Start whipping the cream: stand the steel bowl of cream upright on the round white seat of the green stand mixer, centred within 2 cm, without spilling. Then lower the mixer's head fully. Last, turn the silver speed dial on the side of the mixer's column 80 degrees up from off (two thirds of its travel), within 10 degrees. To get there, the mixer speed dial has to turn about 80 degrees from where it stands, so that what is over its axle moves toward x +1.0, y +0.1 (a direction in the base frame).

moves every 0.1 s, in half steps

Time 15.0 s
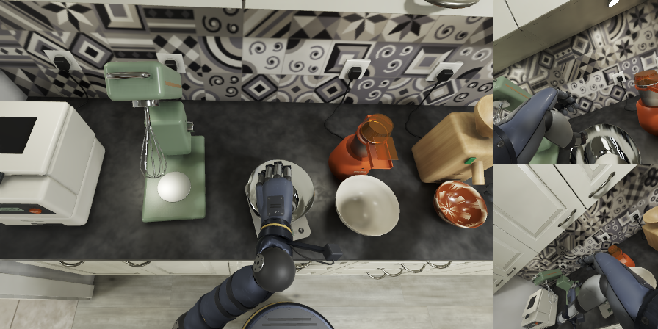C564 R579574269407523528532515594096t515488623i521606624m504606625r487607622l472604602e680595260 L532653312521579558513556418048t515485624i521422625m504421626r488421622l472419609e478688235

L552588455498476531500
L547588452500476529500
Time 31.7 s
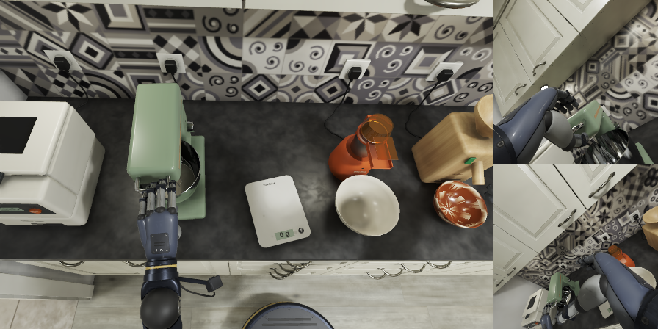C564 R579574269407523528532515594096t515488623i521606624m504606625r487607622l472604602e680595260 L467650304489550586502586450056t515489624i521418625m504417625r487417621l473415609e475691184

L524498507m500501500
L502500502
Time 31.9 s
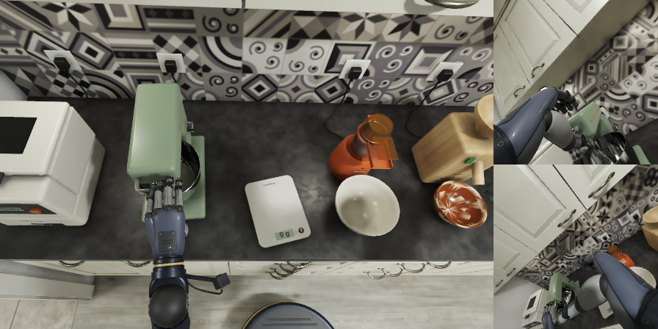C564 R580574269407523528532515594096t515488623i521606624m504606625r487607622l472604602e680595260 L468650304489550586502587450056t515489624i521418625m504417625r487417621l473415609e478693186

hold
hold
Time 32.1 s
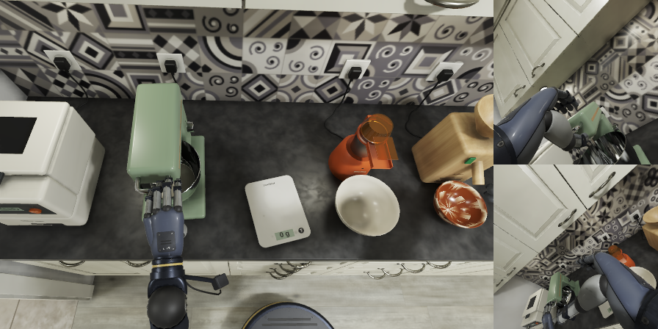C564 R579574269407523528532514594096t515488623i521606624m504606625r487607622l472604602e680595260 L468650304489550586502587450056t515489624i521418625m504418625r487417621l473415609e478693186

hold
hold
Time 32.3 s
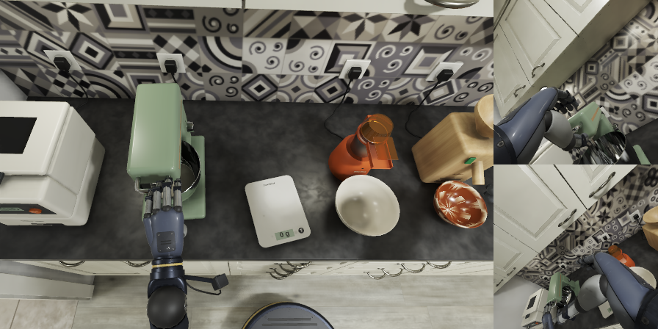C564 R579574269407523528532515594096t515488623i521606624m504606625r487607622l472604602e680595260 L468650304489550586502587450056t515489624i521418625m504418625r487417621l473415609e477693186

L502498500
hold
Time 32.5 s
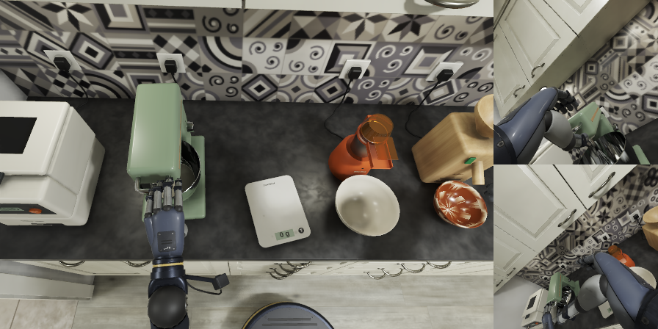C564 R579574269407523528532515594096t515488623i521606624m504606625r487607622l472604602e680595260 L468650304489550586502587450056t515489624i521418625m504418625r487417621l473415609e477692186

L500498498
hold
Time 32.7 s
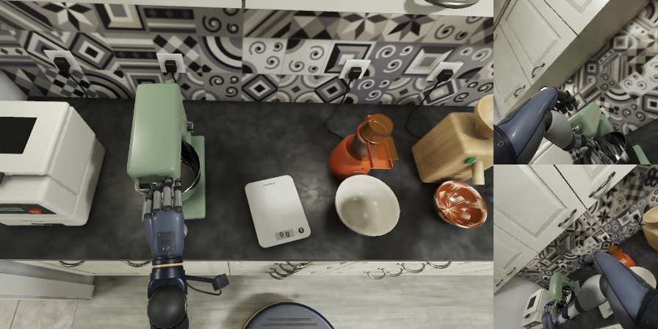C564 R579574269407523528532514594096t515488623i521606624m504606625r487607622l472604602e680595260 L468650304489550586502587450056t515489624i521418625m504418625r487417621l473415609e478693186

hold
hold
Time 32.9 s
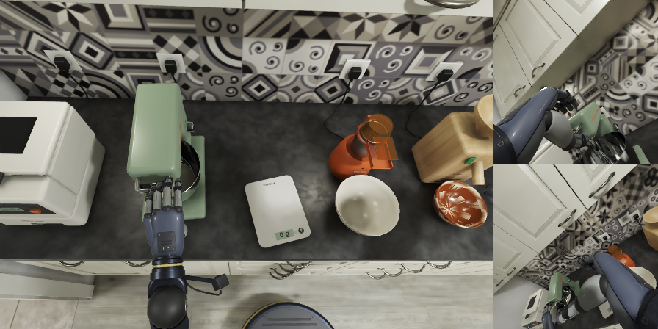C564 R579574269407523528532515594096t515488623i521606624m504606625r487607622l472604602e680595260 L468650304489550586502587450056t515489624i521418625m504418625r487417621l473415609e478693186

Lt500503500i499496501m500506498r500502500
Lt500510501i497488501m500522488r500516494l501509501
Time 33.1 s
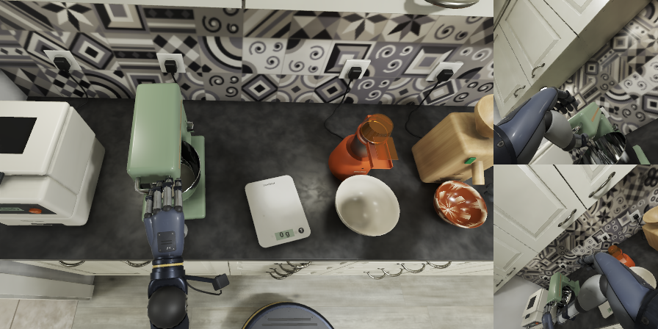C564 R579574269407523528532515594096t515488623i521606624m504606625r487607622l472604602e680595260 L468650304489550586502587450057t515490624i521415626m504422624r487418621l473415609e478693186

Lt500518500i495485500m501534470r501534478l503528494
Lt500519499i495486499m502530458r503539455l506545471
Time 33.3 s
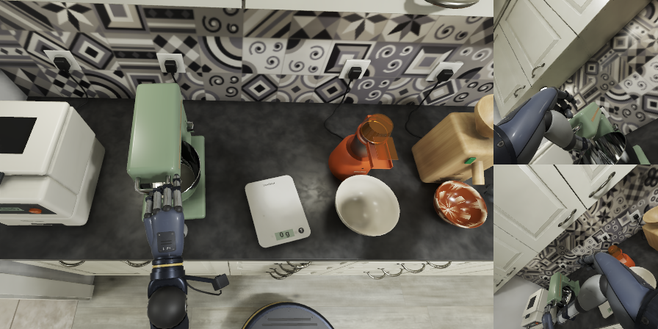C564 R579574269407523528532515594096t515488623i521606624m504606625r487607622l472604602e680595260 L468650304489550586502587450062t515503625i517404626m505447604r488444607l475436607e478693186

Lt500513498i497488498m502516467r503525453l505534456
Lm501505483l502515460
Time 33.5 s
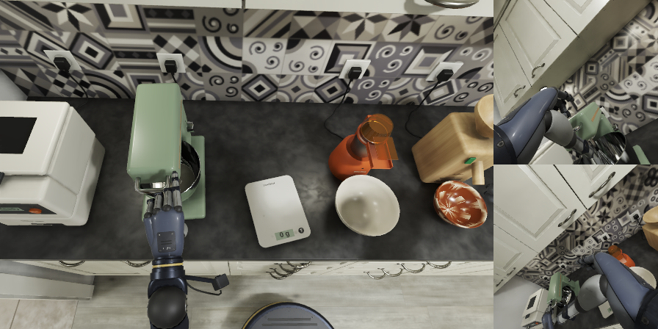C564 R579574269407523528532515594096t515488623i521606624m504606625r487607622l472604602e680595260 L468650304489550586502587450069t515511623i516396624m506456581r490460573l478462573e478693186

Lm501502493
Lm500500495l501500496
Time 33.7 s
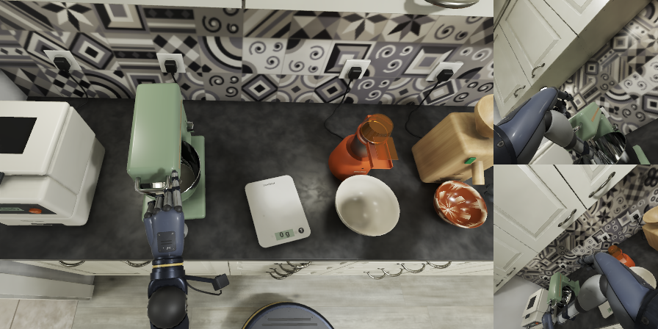C564 R579574269407523528532515594096t515488623i521606624m504606625r487607622l472604602e680595260 L468650304489550586502587450071t515512623i516394624m506457577r490460567l478461562e478693186

L505498505t500491501i499504501l501500497
L529496521500496500500t500484501i499511501
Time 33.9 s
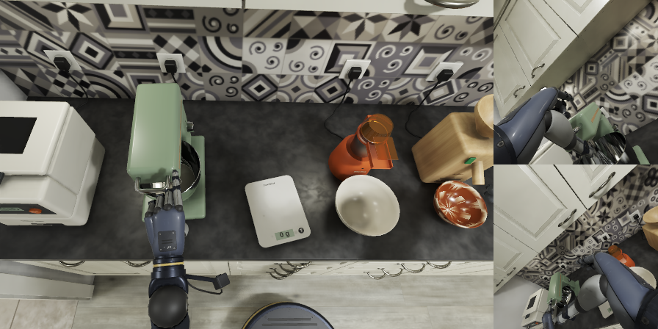C564 R579574269407523528532514594096t515488623i521606624m504606625r487607622l472604602e680595260 L469650305489550586502586450065t515507624i515397625m506456575r490460567l479461561e478693186

L555496540498492498500t500485501i500511501
L575494558496490499500t500488500i500513500
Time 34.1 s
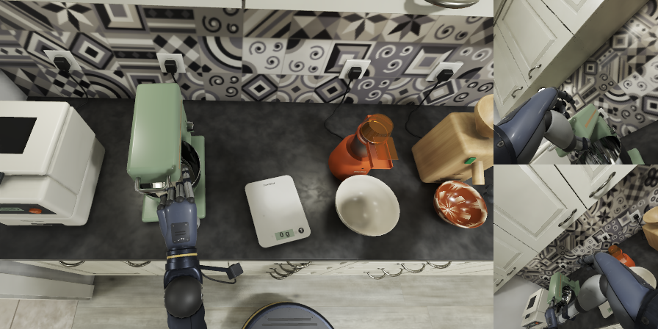C564 R579574268407523528532514594096t515488623i521606624m504606625r487607622l472604602e680595260 L476649310486551585505586449050t515496624i515406625m506456575r490460567l479461560e485697195

L582496571496488501500t500495500i500513500e589528604
L576506582497482505500t500494500i500506500e578514592
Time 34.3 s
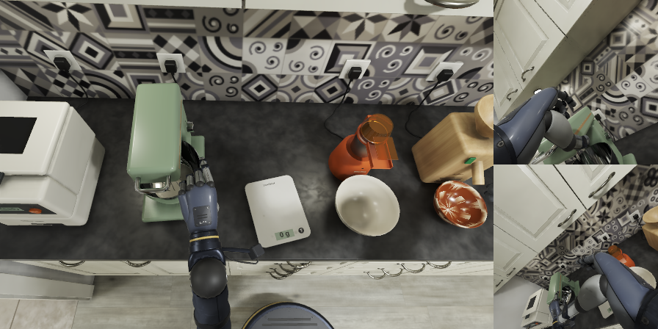C564 R579574269407523528532515594096t515488623i521606624m504606625r487607622l472604602e680595260 L485649319481552583507585448042t515493624i515415625m506456575r490460567l479461560e495701206

L563518587498476509500t500496500i500505500e570502582
L544530593498472513500t501491500i501508500m500500499r500499499l500500499e567496570
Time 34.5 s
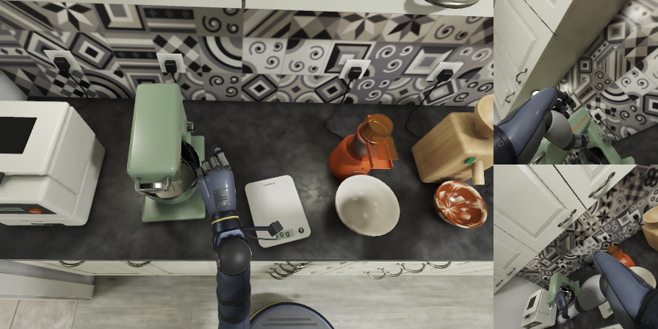C564 R579574269407523528532515594096t515488623i521606624m504606625r487607622l472604602e680595260 L490652328472552581509585448038t515490624i515416625m506456575r490460567l479461560e503701216

L526540595499468516500t500498500i500503500l500499500e562490563
L511548594500466518500t501491499i501510499m500500499r500499498l500500499e549488557
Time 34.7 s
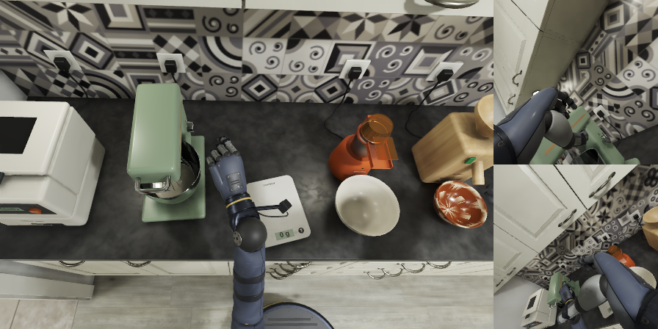C564 R579574269407523528532514594096t515488623i521606624m504606625r487607622l472604602e680595260 L492656339459550576510585449033t515486624i515420625m506456574r490460566l479461559e510700223

L498554588500468520500t500503500i500497500m500500501r499500500l500500501e530484555
L484558583501468522500m500500501r500500501e501482557
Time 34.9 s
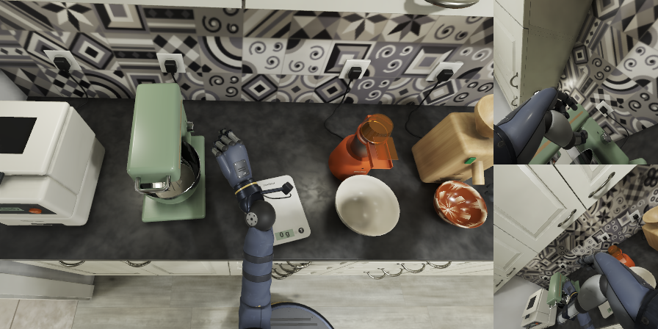C564 R579574269407523528532515594096t515488623i521606624m504606625r487607622l472604602e680595260 L491662348447547570509586450031t516485624i516421625m506456574r490460565l479461559e513698229

L474562581501468522500e470476563
L465564577503468524500e445466570
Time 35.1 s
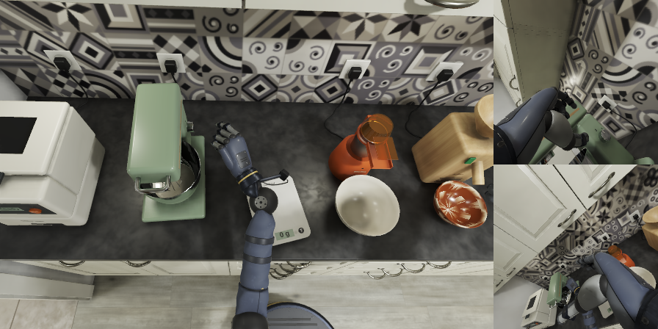C564 R579574269407523528532515594096t515488623i521606624m504606625r487607622l472604602e680596260 L488669357435542563508587451036t515488625i515418625m506456575r490460566l479461560e511696236

L460566574503470524500e438454578
L458562564504476522500e451448578
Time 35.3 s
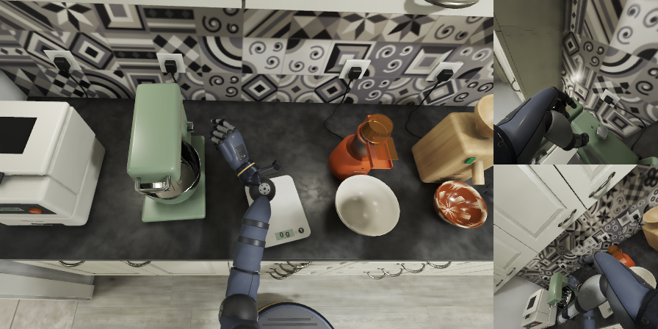C564 R579574269407523528532515594096t515488623i521606624m504606625r487607622l472604602e680595260 L483675364425534556505588453037t515489625i515418625m506456575r490459566l479461560e504691244

L458558556504480518500e478446574
L463554546505484515500
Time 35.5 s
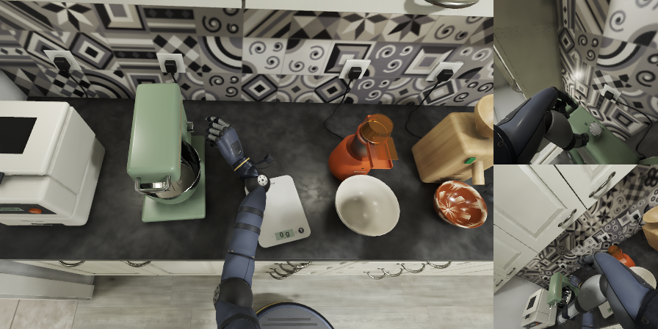C564 R579574269407523528532515594096t515488623i521606624m504606625r487607622l472604602e680595260 L478681370419528551502589455037t515489625i515418625m506456575r490459566l479461560e501685252

L469548539505490513500
L477538527504494511500
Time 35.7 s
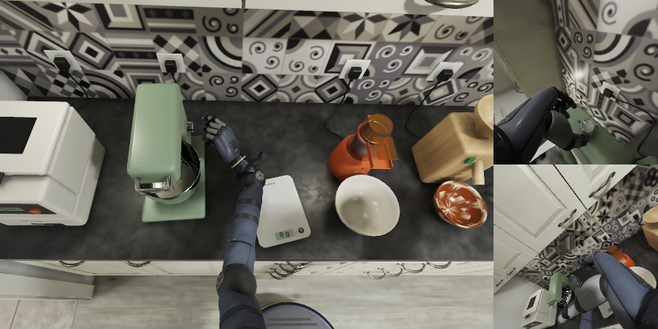C564 R579574269407523528532515594096t515488623i521606624m504606625r487607622l472604602e680595260 L475685374416522549499590457037t515489625i515418625m506456575r490459566l479461560e502679260

L486520513
L496508503
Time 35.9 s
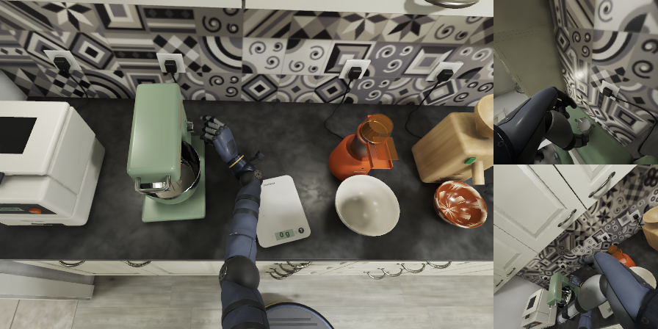C564 R579574269407523528532515594096t515488623i521606624m504606625r487607622l472604602e680595260 L474687375415520549498591458037t515489625i515418625m506456575r490459566l479461560e504675264

hold
hold
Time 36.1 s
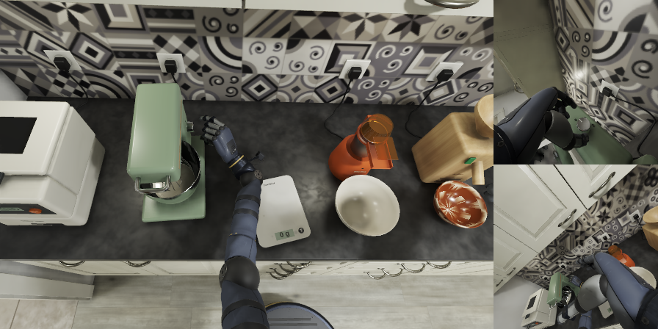C564 R579574269407523528532514594096t515488623i521606624m504606625r487607622l472604602e680595260 L474687374415521549498591458037t515489625i515418625m506456575r490459566l479461560e504675264

hold
hold
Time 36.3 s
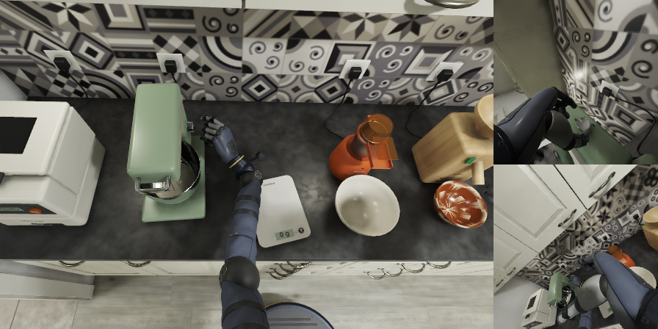C564 R579574269407523528532515594096t515488623i521606624m504606625r487607622l472604602e680595260 L474687374415521549498591458037t515489625i515418625m506456575r490459566l479461560e504675263

L498502500
hold
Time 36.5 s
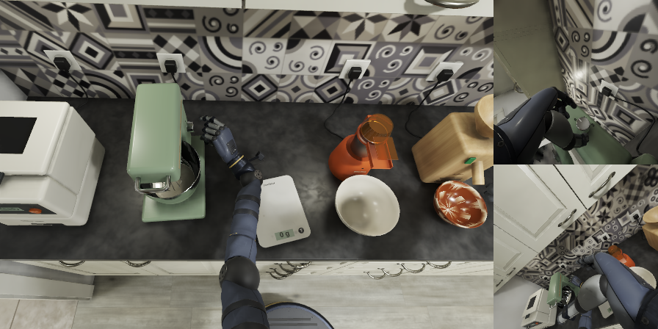C564 R579574269407523528532515594096t515488623i521606624m504606625r487607622l472604602e680595260 L474687374415521548498591458037t515489625i515418625m506456575r490459566l479461560e504675263

hold
hold
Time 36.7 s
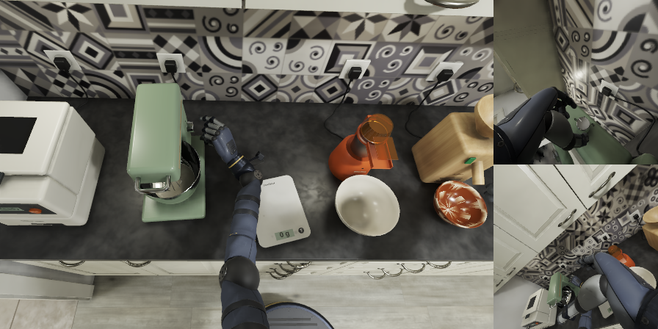C564 R579574269407523528532515594096t515488623i521606624m504606625r487607622l472604602e680595260 L474687374415521549498591458037t515489625i515418625m506456575r490459566l479461560e504675264

L483502506t500494500i500505500
L464506512
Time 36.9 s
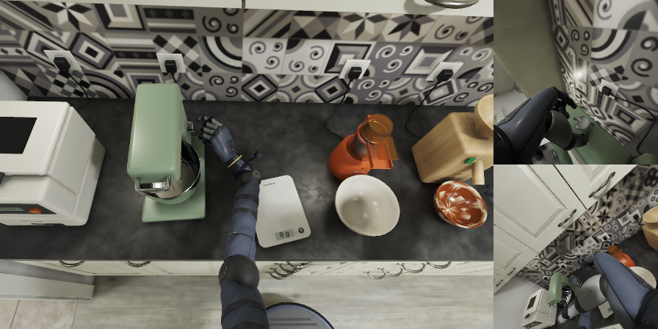C564 R579574269407523528532515594096t515488623i521606624m504606625r487607622l472604602e680595260 L471687375415521548498591458033t515486625i515420625m506456575r490459566l479461560e504674264

L458506513i500505500
L465506509t500496500i500505500
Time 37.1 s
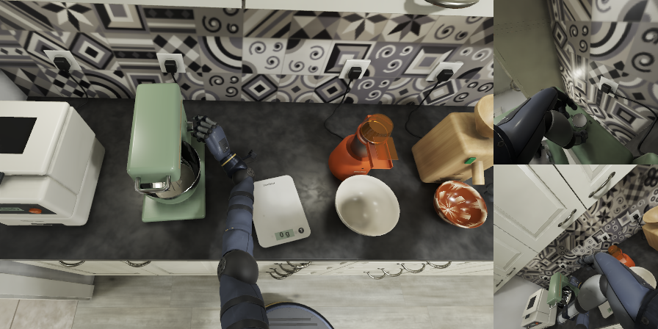C564 R579574269407523528532515594096t515488623i521606624m504606625r487607622l472604602e680595260 L467688377415521549498591458028t515483625i515423625m506456575r490459566l479461560e503671267

L478504504t500497500
Lt500496500i500504500
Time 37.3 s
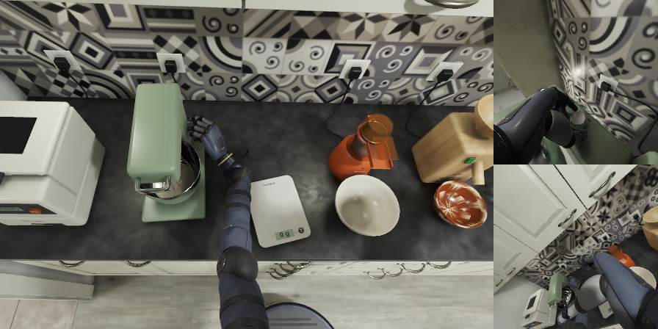C564 R579574269407523528532515594096t515488623i521606624m504606625r487607622l472604602e680595260 L465689377415521549498591458025t515481625i515426625m506456575r490459566l479461560e503670268

Lt500496500i500504500
L502498500t500496500i500504500
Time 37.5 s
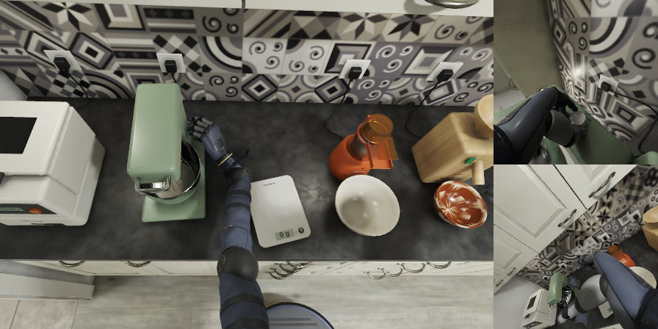C564 R579574269407523528532515594096t515488623i521606624m504606625r487607622l472604602e680595260 L465688377415521549498591458022t516479625i516428625m506456575r490459566l479461560e503669268

Lt499496500i499504500
Lt499495500i499504500
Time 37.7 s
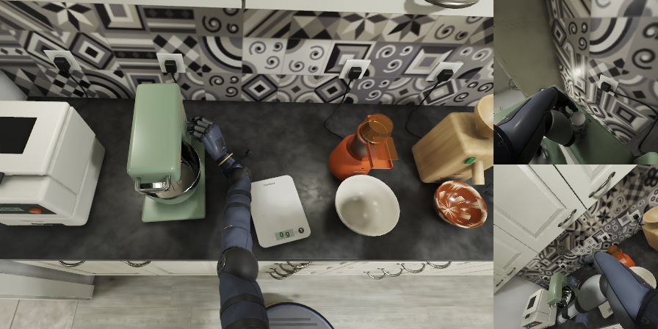C564 R579574269407523528532515594096t515488623i521606624m504606625r487607622l472604602e680595260 L465688377415521549498591458019t515477625i515430625m506456575r490459566l479461560e503670268

Lt500495500i500504500
Lt500499500i500501500
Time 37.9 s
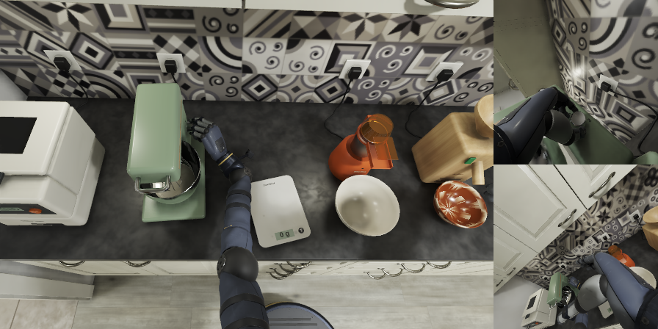C564 R579574269407523528532515594096t515488623i521606624m504606625r487607622l472604602e680595260 L465688377415521549498591458017t515476625i515430626m506456575r490459566l479461560e503670268

L500500500498500500500t501488497i502512497m500500498r500500498l500500498
Lt502475492i503524492m500500497r500500497
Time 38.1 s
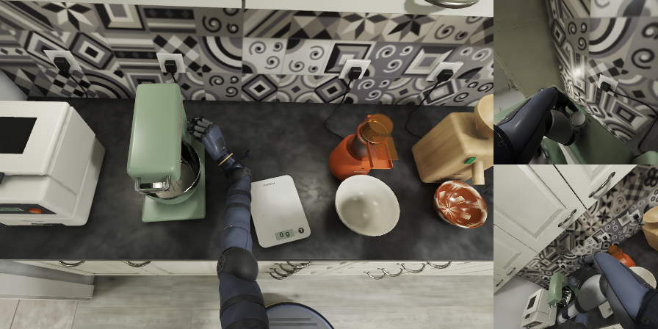C564 R579574269407523528532515594096t515488623i521606624m504606625r487607622l472604602e680595260 L465689377415521548498590457016t515475625i515432625m506456573r490459565l479461559e503670268

Lt503467487i505531487m500500497l501500497
L500500500498500498500t503469488m500500497r500500497l501499497
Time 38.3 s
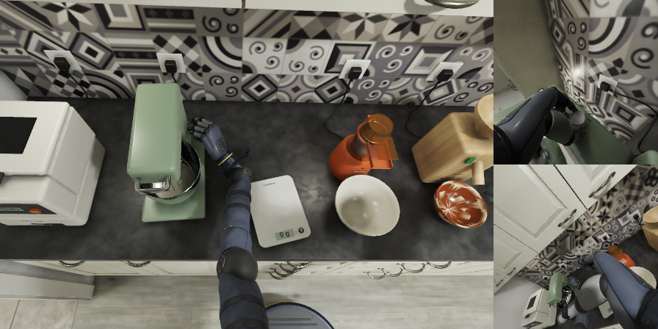C564 R579574269407523528532515594096t515488623i521606624m504606625r487607622l472604602e680595260 L465689377415521548498590457014t515474624i515432625m506456572r490460564l479461557e503670268

L500498500485500499500t503468488i506532488m500500497r500500497
L500498502471502500500m500500497l500500498
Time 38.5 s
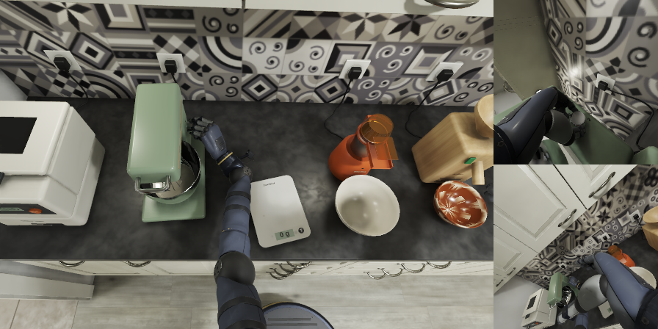C564 R579574269407523528532515594096t515488623i521606624m504606625r487607622l472604602e680595260 L465689377415525546499587450014t516474624i515432625m506456569r490459562l479460556e501672266

L500496502463504499500m500500497r500500497l500500498
L498496502461504500500
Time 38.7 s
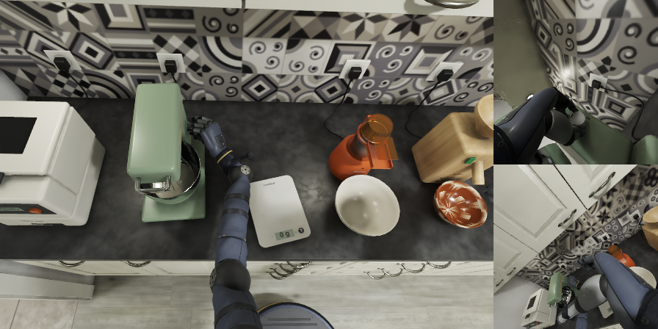C564 R579574269407523528532514594096t515488623i521606624m504606625r487607622l472604602e680595260 L465688377416532544498579438014t516474624i515433625m506456568r491460560l479460554e499676262

L498496502461504500500i506531487m500500497r499500497l500499498
L500496502463504499500
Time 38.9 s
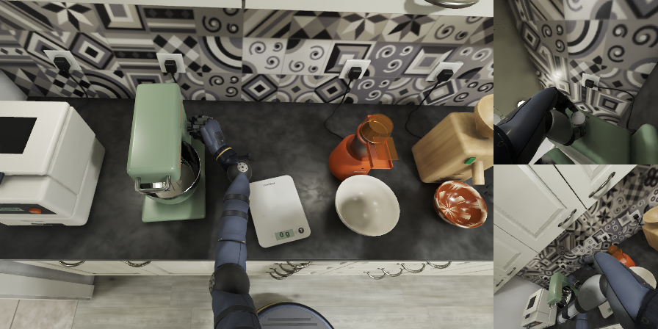C564 R579574269407523528532515594096t515488623i521606624m504606625r487607622l472604602e680595260 L465688377417539540498569428014t516474624i515433625m506456566r490460559l479460553e498678260

L501496504463504497500m500500497r500499498l500499498
L499496504461504498500
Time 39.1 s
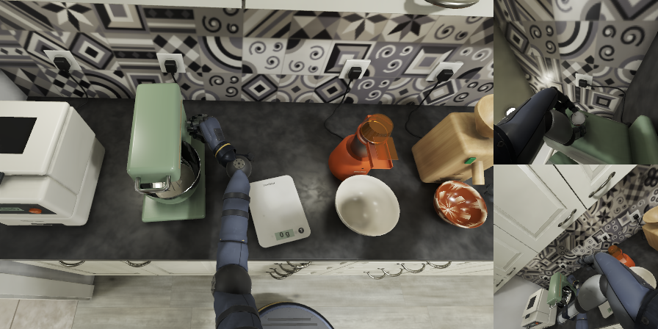C564 R579574269407523528532515594096t515488623i521606624m504606625r487607622l472604602e680595260 L465688377418545535498559419015t516474624i515433625m506456564r490459558l478459552e499679259

L499496504461504500500e498488513
L501496504461504500500m500499499r500499499l500499499
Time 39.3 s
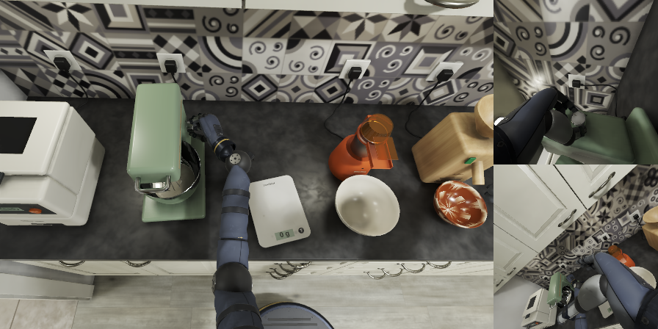C564 R579574269407523528532514594096t515488623i521606624m504606625r487607622l472604602e680595260 L465688377418550529497546411015t517474625i515433625m506456564r490459557l478459552e500677261

L499498504461504498500
L499498504461504498500
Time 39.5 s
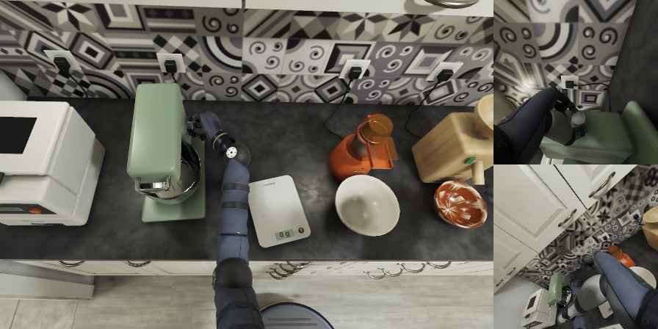C564 R579574269407523528532515594096t515488623i521606624m504606625r487607622l472604602e680595260 L465688377419555522496533406015t518474625i515433625m506455563r490458557l478458551e500675263

L501498504461504498500t500467487r499499499
L499498506460504496500
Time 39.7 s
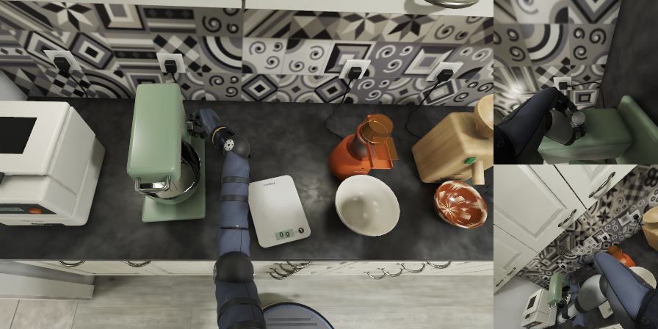C564 R579574269407523528532514594096t515488623i521606624m504606625r487607622l472604602e680595260 L465688377420559515496519402015t518474625i515433625m506455563r490458556l478458551e501672266

L499498506462504495500
L501498504463504497500t499467487
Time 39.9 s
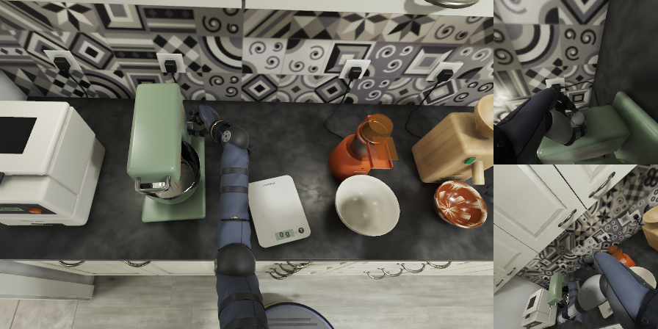C564 R579574268407523528532514594096t515488623i521606624m504606625r487607622l472604602e680595260 L465688377422562507495505400015t518474624i515433625m506455563r490457556l478458551e501667270

L499498506463504497500
L499498506462502495500
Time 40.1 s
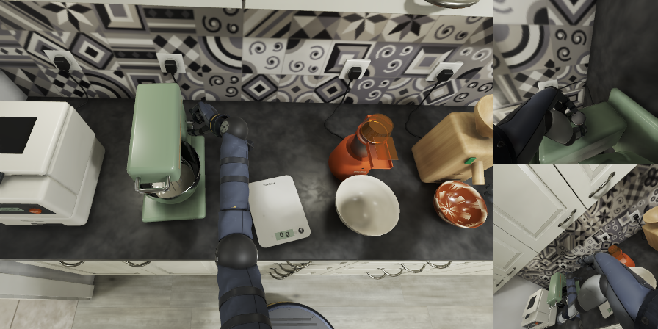C564 R579574269407523528532514594096t515488623i521606624m504606625r487607622l472604602e680595260 L465688378422563499494491401015t518474624i515433625m506455563r490457556l478458551e502661274

L499500506464502495500
L499500506471504496500t497468487
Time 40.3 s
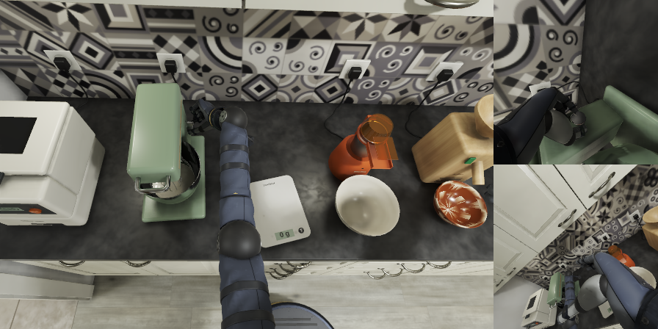C564 R579574269407523528532514594096t515488623i521606624m504606625r487607622l472604602e680595260 L465688378423564491493479403015t518474624i515433625m506455563r490457556l478458551e503651279

L501500504483504497500
hold
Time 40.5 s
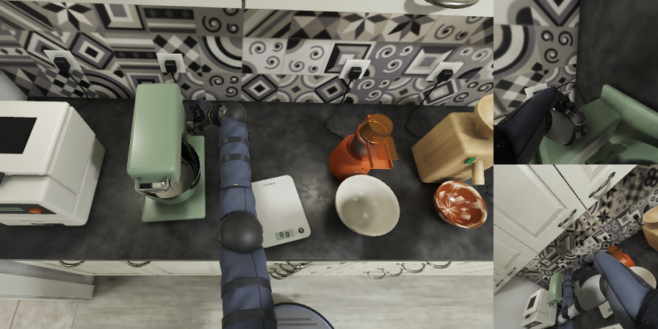C564 R579574269407523528532514594096t515488623i521606624m504606625r487607622l472604602e680595260 L465688378424564489492474404015t518474624i515433625m506455563r490457556l478458551e504643282

L500498502
hold
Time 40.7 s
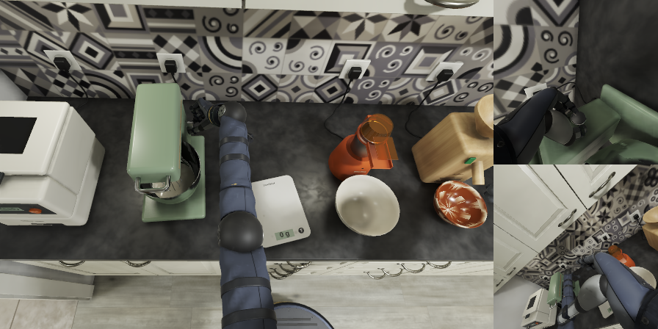C564 R579574269407523528532514594096t515488623i521606624m504606625r487607622l472604602e680595260 L465688378424564489492474404015t518474624i515433625m506455563r490457556l478458551e504643282

hold
Lt496468488i506531487
